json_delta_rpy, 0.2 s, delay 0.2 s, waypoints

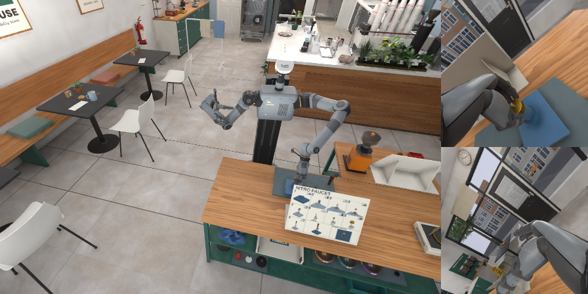R 418 -364 515, 42 91 1, 90 -42 -10, 96, tips 17 -13 122, 29 106 123, 6 107 125, -18 107 121. L 595 149 135, 0 0 -100, -99 16 0, 32, tips 17 -23 124, 26 -72 125, 6 -71 125, -13 -42 57. Base. Camera 1649 -282 1315, -74 -8 -67, -11 99 0

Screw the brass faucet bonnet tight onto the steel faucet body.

{"right": {"position": {"x": -0.4, "y": -1.1, "z": -0.2}}, "left": {"position": {"x": 3.4, "y": -0.4, "z": 2.3}, "rotation": {"roll": -0.3, "pitch": -0.7, "yaw": 45.1}, "grip": 0.41, "thumb": {"thumb_x": 0.0, "thumb_y": 4.4, "thumb_z": 0.0}, "index": {"index_x": -0.1, "index_y": -2.2, "index_z": 0.0}, "middle": {"middle_x": 0.0, "middle_y": -4.7, "middle_z": 0.0}, "ring": {"ring_x": 0.0, "ring_y": 0.0, "ring_z": 2.0}}}
